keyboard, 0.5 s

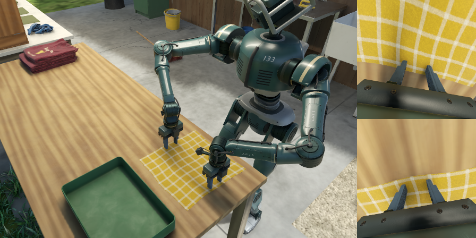R -34 911 949, -1 100 1, 78 1 63, 48. L 155 909 717, 1 100 -1, 77 0 64, 46. Base. Camera 926, 0 62 78, 100 0 0

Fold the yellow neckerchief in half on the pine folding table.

R> f6 x4 L> f6
